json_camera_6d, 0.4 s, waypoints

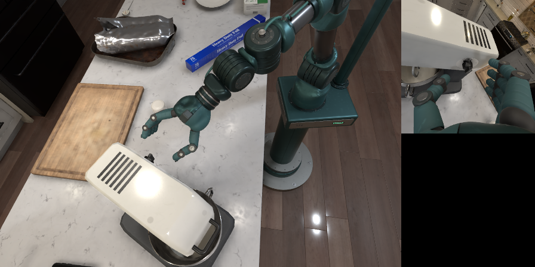R -92 23 634, -68 68 29, -71 -70 -4, 76, tips 0 -47 145, 35 47 147, 12 47 147, -12 46 147, -35 46 147. Camera 1790, -10 -51 -85
{"arm": {"position": [-0.092, 0.023, 0.634], "rotation": [-0.175, 0.230, -0.957, -0.715, -0.698, -0.037], "gripper": 0.076, "thumb": [0.000, -0.047, 0.145], "index": [0.035, 0.047, 0.147], "middle": [0.012, 0.047, 0.147], "ring": [-0.012, 0.046, 0.147], "little": [-0.035, 0.046, 0.147]}}

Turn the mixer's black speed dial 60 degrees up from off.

{"arm": {"position": [-0.106, 0.014, 0.647], "rotation": [-0.262, 0.092, -0.961, -0.629, -0.771, 0.098], "gripper": 0.080, "thumb": [0.000, -0.050, 0.145], "index": [0.035, 0.048, 0.147], "middle": [0.012, 0.049, 0.147], "ring": [-0.012, 0.049, 0.147], "little": [-0.035, 0.048, 0.147]}}
